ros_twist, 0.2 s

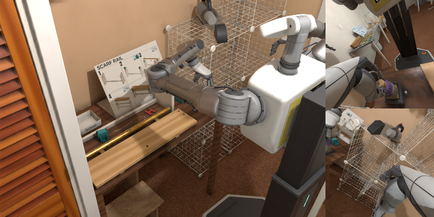R 355 -511 240, 0 0 -100, 100 0 0, 104, tips 9 -10 133, 25 112 135, 7 113 135, -11 113 131. L 534 -95 120, 1 1 -100, 88 48 1, 20, tips 16 -33 134, 25 -68 135, 6 -69 135, -11 -63 131. Base. Camera -406 933 1107, 61 -49 -63, -63 -77 -1

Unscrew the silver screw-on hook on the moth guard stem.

right_twist: {linear: {x: 0.000, y: 0.000, z: 0.000}, angular: {x: 0.00, y: 0.00, z: 0.00}}
right_gripper: {position: 0.104}
right_thumb: {thumb_x: 0.000, thumb_y: 0.000, thumb_z: 0.000}
right_index: {index_x: 0.000, index_y: 0.000, index_z: 0.000}
right_middle: {middle_x: 0.000, middle_y: 0.000, middle_z: 0.000}
right_ring: {ring_x: 0.000, ring_y: 0.000, ring_z: 0.000}
left_twist: {linear: {x: 0.002, y: 0.004, z: 0.001}, angular: {x: 0.03, y: -0.01, z: 2.01}}
left_gripper: {position: 0.005}
left_thumb: {thumb_x: 0.000, thumb_y: 0.001, thumb_z: 0.002}
left_index: {index_x: 0.000, index_y: 0.000, index_z: 0.000}
left_middle: {middle_x: 0.000, middle_y: 0.000, middle_z: 0.000}
left_ring: {ring_x: 0.000, ring_y: 0.000, ring_z: 0.000}
cmd_vel: {linear: {x: 0.000, y: 0.000}, angular: {z: 0.00}}
